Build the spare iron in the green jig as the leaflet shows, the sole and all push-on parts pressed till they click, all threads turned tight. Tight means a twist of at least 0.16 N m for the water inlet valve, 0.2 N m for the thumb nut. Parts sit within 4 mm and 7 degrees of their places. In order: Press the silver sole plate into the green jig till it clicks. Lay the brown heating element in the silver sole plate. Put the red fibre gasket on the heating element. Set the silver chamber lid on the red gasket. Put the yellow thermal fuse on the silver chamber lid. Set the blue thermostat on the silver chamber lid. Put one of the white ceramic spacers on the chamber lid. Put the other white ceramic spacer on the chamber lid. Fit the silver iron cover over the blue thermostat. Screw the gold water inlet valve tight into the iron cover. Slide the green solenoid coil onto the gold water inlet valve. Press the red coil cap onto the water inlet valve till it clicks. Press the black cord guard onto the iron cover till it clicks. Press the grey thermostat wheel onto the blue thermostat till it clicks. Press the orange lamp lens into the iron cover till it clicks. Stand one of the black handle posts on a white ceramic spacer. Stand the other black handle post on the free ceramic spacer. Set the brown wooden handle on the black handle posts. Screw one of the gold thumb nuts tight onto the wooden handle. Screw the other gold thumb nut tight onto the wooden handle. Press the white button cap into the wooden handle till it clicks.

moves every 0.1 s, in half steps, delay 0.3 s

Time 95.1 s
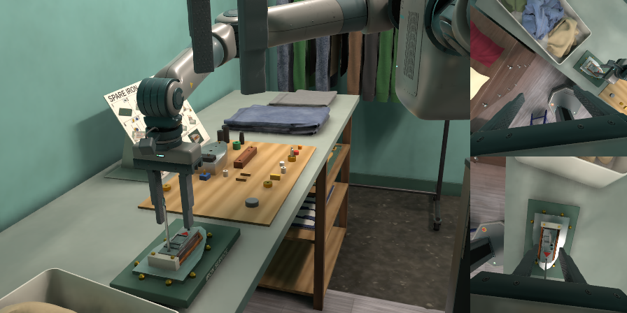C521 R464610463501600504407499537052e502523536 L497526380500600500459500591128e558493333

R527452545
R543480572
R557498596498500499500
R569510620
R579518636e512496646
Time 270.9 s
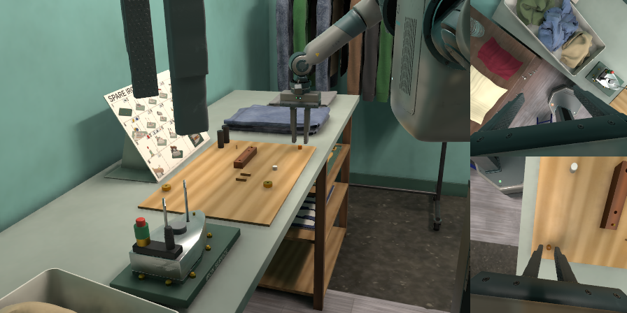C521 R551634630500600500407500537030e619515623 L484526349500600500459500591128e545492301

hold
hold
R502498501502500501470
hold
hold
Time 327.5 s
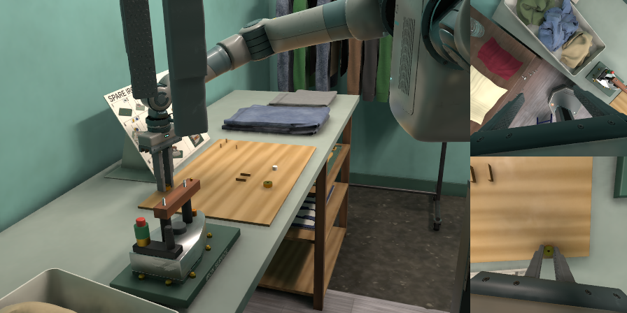C521 R445636555500600500446500416024e517538589 L484526349500600500459500591128e546493301

R515430421500472500500
R520432387500460500500
R525432364500450500500
R526428352500440500500
R525426347501434498500
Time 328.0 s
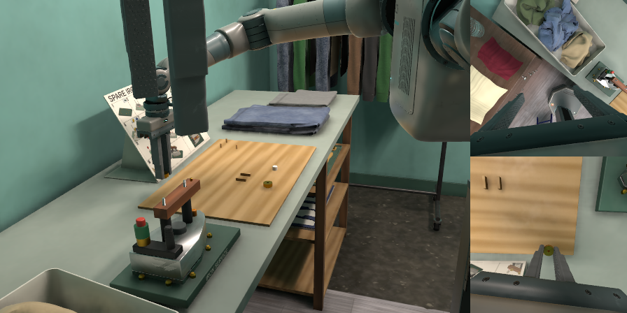C521 R447622543500600500459500409024e515531589 L484526349500600500459500591128e546493301

R525426345499430498500
R526424343499428498500
R527426346498428499500
R528426344500428500500
R528434344500430500500e445462390
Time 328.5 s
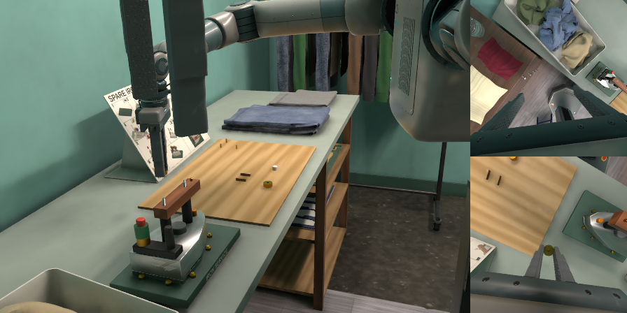C521 R451609515500600501499501400024e507525579 L484526349500600500459500591128e546493301

R529440340500432500500
R529454340498440499500
R528468344498448499500
R525478362498460499500
R521484384498472499500
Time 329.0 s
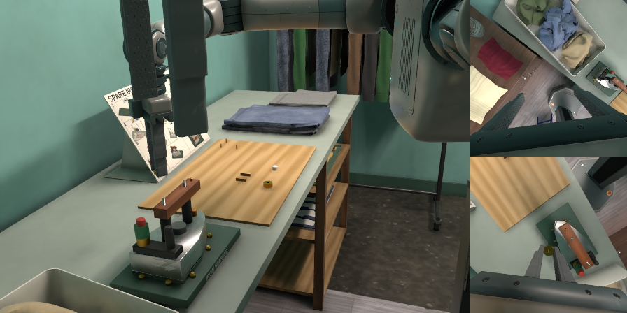C521 R456594478500600501552501414024e494517554 L484526349500600500459500591128e545492301

R517488415
R511492445499494502500
R506494471499498502500
hold
hold
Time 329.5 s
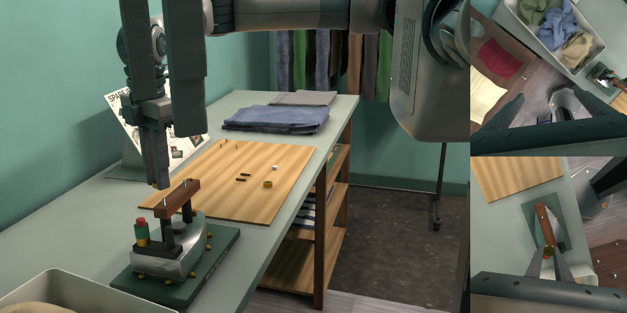C521 R460591455501600500568500426024e489516535 L484526349500600500459500591128e545492301

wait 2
R503498503
hold
R508508508
R511516511
R511520511
R506518508
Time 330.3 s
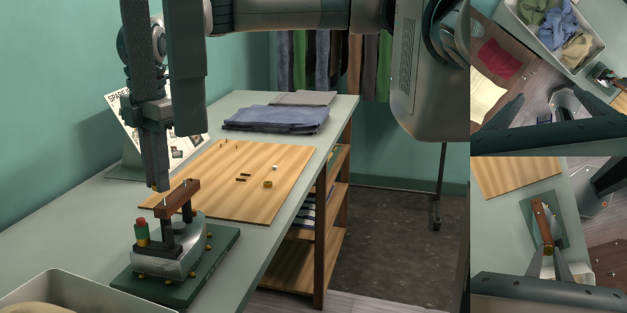C521 R460591453500600500568500426024e489516533 L484526349500600500459500591128e545492301

R505516504
R503516503
R502516501
R501516502
R501514502
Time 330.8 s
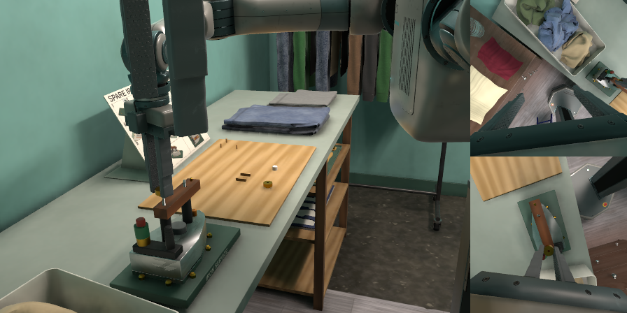C521 R461595455500600500568500426024e489518534 L484526349500600500459500591128e545492301

R502518501
R502510501
hold
hold
R500500500498544501505
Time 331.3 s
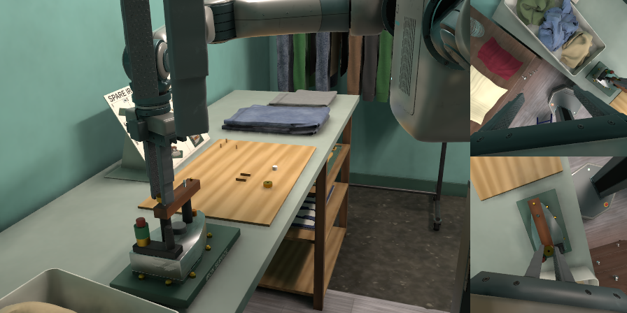C521 R461599455500600501568500426024e489520534 L484526349500600500459500591128e545492301

R500500500498586501500
R500500500498620501500
R500498500498632499500
R502498501498636499500
R502498499500638500500e501500498
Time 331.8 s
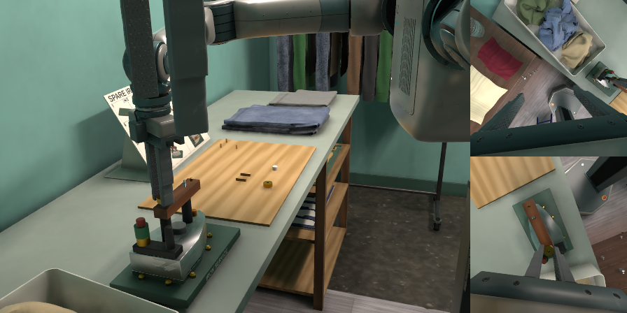C521 R461599455500600500545500411024e489521535 L484526349500600500459500591128e545492301

R502498499499638502500
R501498498499638502500
R501498498499638502500
R501498498498636499500
R501498498498636501500
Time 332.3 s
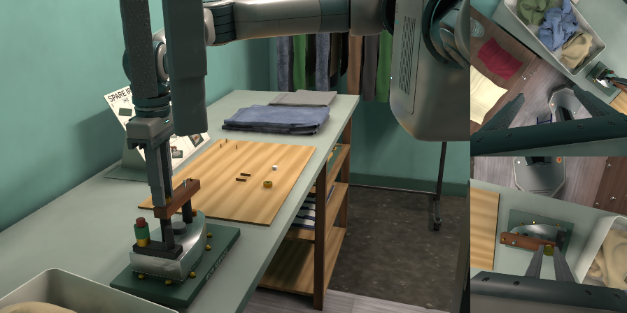C521 R461599455500600500452500412025e489521535 L484526349500600500459500591128e545492301

R501498498498632501500
R501498498498608501500
R501498498498582501500
R499498498499560502500
R499498498499550502500
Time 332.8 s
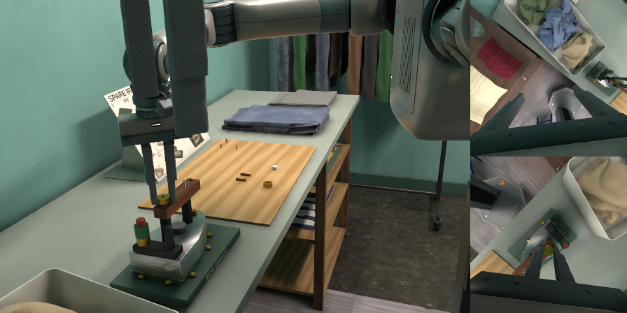C521 R461599455500600500401500488025e489522535 L484526349500600500459500591128e546492301

R499498498499546502500
R499498498498552501500
R499498498498576501500
R499496498499602502500e499502496
R499496498499624502500
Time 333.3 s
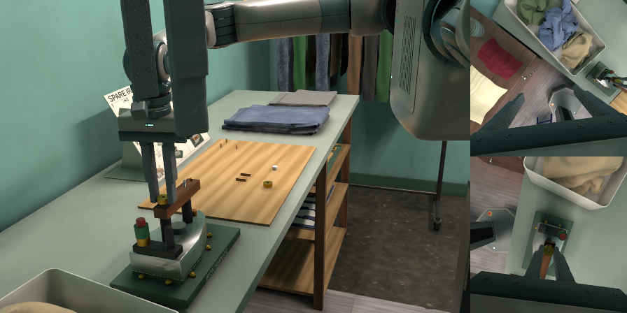C521 R461599455500600501405500530025e489523535 L484526349500600500459500591128e546492301

R499496498499634502500
R499496498499636502500
R499496498499636502500
R499496498499636502500
R498496499499638502500
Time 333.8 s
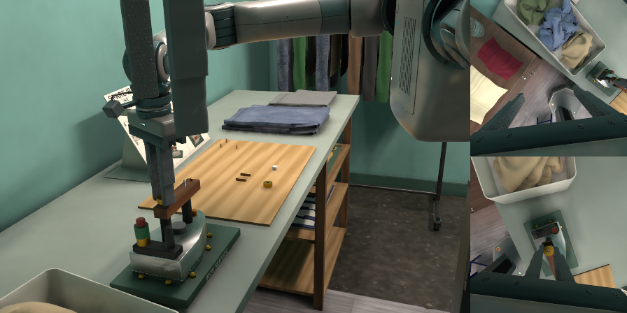C521 R462599455501600500452500588025e489524535 L484526349500600500459500591128e545492301

R498496499499638502500e499502496
R498496499499638502500
R498496499500638500500
R498496499500638500500
R498496499500638500500
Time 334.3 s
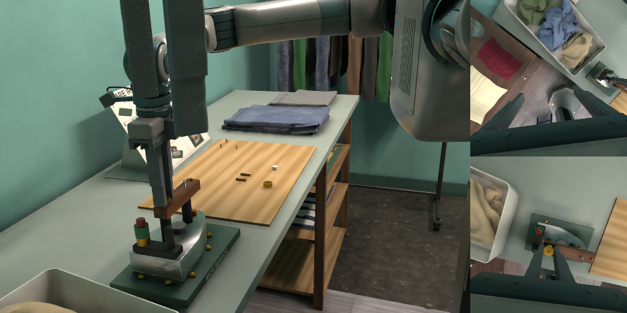C521 R462599455501600500546500589025e489525535 L484526349500600500459500591128e545492301

R498496499500630500500
R498494499500594500500
R500494500500552500500
hold
hold
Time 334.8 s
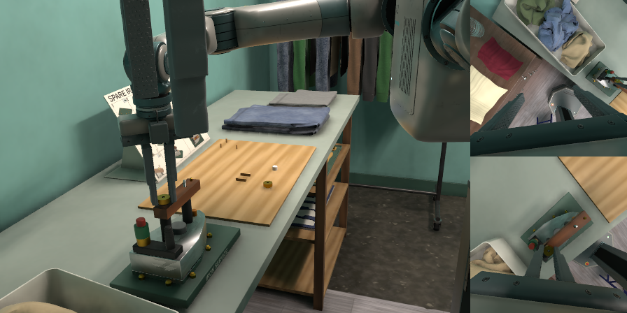C521 R461599455500600500599500514025e489527535 L484526349500600500459500591128e545492301

hold
hold
R500492500499502502510
R500490500499494502500
R501492502500456500500
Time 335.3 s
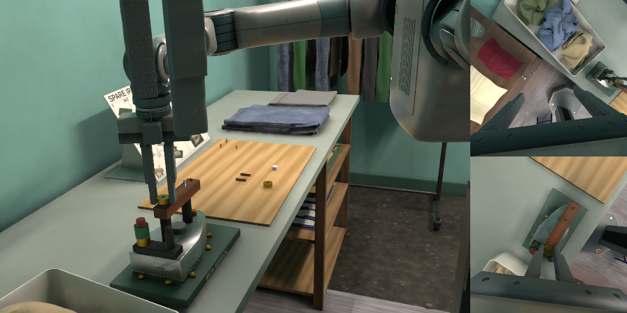C521 R461599455500600500600500500025e489527535 L484526349500600500459500591128e545492301

R503496503500410500500
R503498503500376500500
R501498502500360500500
R501498502500356500500
R501498502500354500500
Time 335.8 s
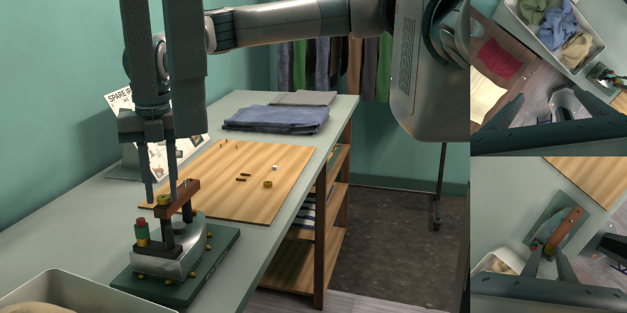C521 R461598454500600500596500529035e489526535 L484526349500600500459500591128e545492301

R501498502499354502500
R502498501499356502500
R502498501499356502500
R504498501500356500500
R503498503500354500500
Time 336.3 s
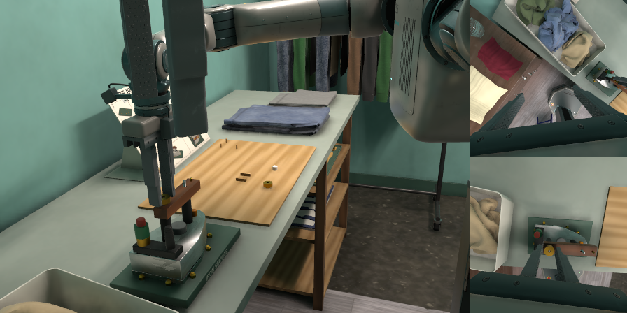C521 R461598455500600500524500597035e489524535 L484526349500600500459500591128e545492301

R503498503500354500500
R501498502500354500500
R501498502500354500500
R502498501500354500500
R504498501500354500500
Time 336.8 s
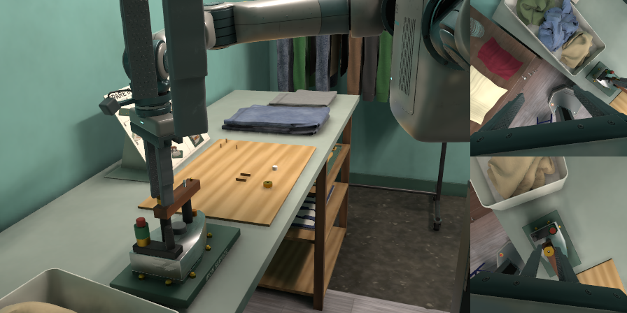C521 R461598455500600500429500570035e489523535 L484526349500600500459500591128e545492301

R504498501500356500500
R503498503500356500500
R501498502500356500500
R501498502500354500500
R502498501500354500500
